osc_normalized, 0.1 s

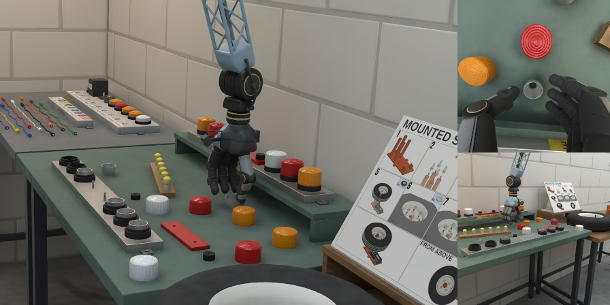R 745 -138 898, 0 3 -100, 17 99 3, 54, tips 0 -40 176, 30 37 178, 0 38 178, -30 37 178. Camera -478 -1518 1448, 64 73 -24, 76 -65 5

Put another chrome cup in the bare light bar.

[0.003, 0.002, -0.024, 0.000, 0.000, 0.000, 0.28, 0.000, 0.000, 0.000, 0.000, 0.000, 0.000, 0.000, 0.000, 0.000, 0.000, 0.000, 0.000]
